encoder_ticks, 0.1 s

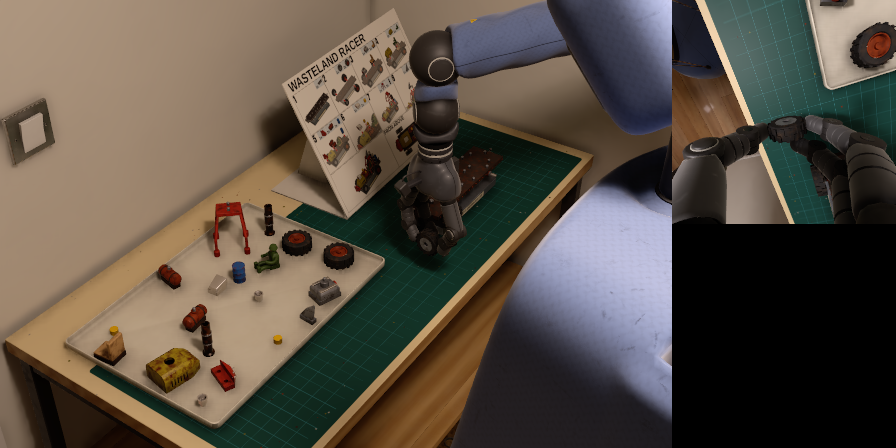R joints 96 52 -110 109 -76 -1 150, 693 -353 86, -3 -2 -100, 100 -8 -2, 35, tips 0 -30 176, 15 35 178, -15 19 175. Torso joints 787. Base. Camera -299 648 1151, 63 -50 -59, -62 -78 -1
3140,2645,791,3286,1186,2032,3754,35,0,-30,176,15,35,178,-15,19,175,787,0,0,2048

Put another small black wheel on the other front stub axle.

3167,2613,772,3224,1168,2059,3500,20,0,-19,173,15,18,174,-15,20,175,789,0,0,2048
